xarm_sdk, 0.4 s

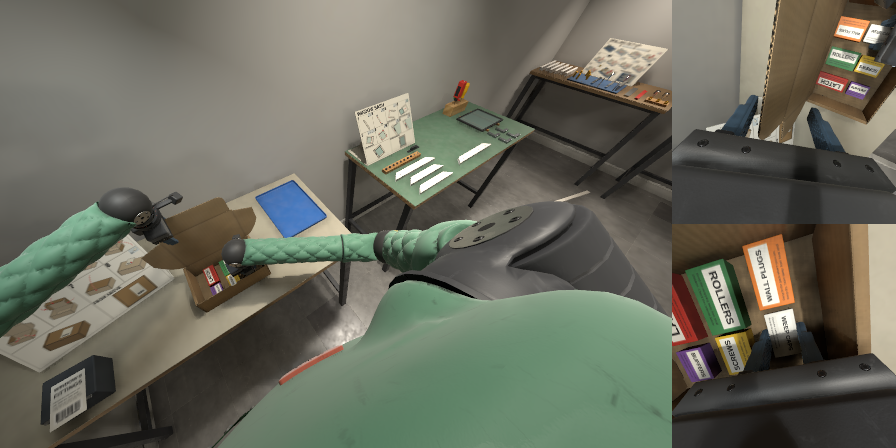R 663 -18 19, 26 0 -97, -2 -100 0, 34. L 764 121 281, 43 -1 -90, -90 1 -43, 70. Base. Camera 124 -44 845, 49 -38 -79, -60 -80 1
right.set_servo_cartesian([663.0, -17.6, 18.7, -180.0, -15.2, -0.9])
right.set_gripper_position(266)
left.set_servo_cartesian([764.1, 121.3, 281.0, -154.8, -0.1, -90.8])
left.set_gripper_position(538)
base.move(0.0, 0.0, 0.0)

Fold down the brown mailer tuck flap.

right.set_servo_cartesian([662.6, -18.5, 15.3, -179.9, -15.1, -1.0])
right.set_gripper_position(196)
left.set_servo_cartesian([751.1, 120.8, 274.4, -147.1, 0.0, -90.8])
left.set_gripper_position(118)
base.move(0.1, 0.0, 0.0)
